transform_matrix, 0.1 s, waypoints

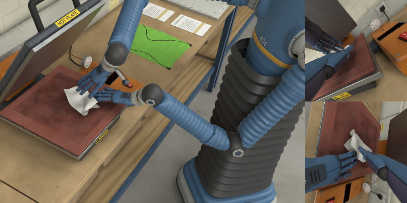R 772 -31 1032, -41 -41 -81, 91 -12 -40, 31, tips 62 120 84, 27 160 111, 4 172 117, -19 163 112. L 753 22 919, 23 -20 -95, -83 47 -30, 31, tips 62 -120 84, 27 -161 111, 4 -172 118, -18 -163 112. Camera 1073 1242 2157, -27 -68 -68, -95 28 11
right matrix: -0.068 0.911 -0.407 0.772 0.902 -0.118 -0.415 -0.031 -0.426 -0.396 -0.814 1.032; gripper: 0.031; thumb: 0.062 0.120 0.084; index: 0.027 0.160 0.111; middle: 0.004 0.172 0.117; ring: -0.019 0.163 0.112
left matrix: -0.510 -0.830 0.227 0.753 -0.858 0.472 -0.203 0.022 0.061 -0.298 -0.953 0.919; gripper: 0.031; thumb: 0.062 -0.120 0.084; index: 0.027 -0.161 0.111; middle: 0.004 -0.172 0.118; ring: -0.018 -0.163 0.112

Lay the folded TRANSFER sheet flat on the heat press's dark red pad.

right matrix: -0.066 0.913 -0.401 0.773 0.905 -0.114 -0.409 -0.031 -0.420 -0.391 -0.819 1.022; index: 0.028 0.161 0.110
left matrix: -0.507 -0.837 0.206 0.752 -0.859 0.472 -0.198 0.022 0.069 -0.277 -0.958 0.915; gripper: 0.029; middle: 0.004 -0.168 0.123; ring: -0.019 -0.162 0.114
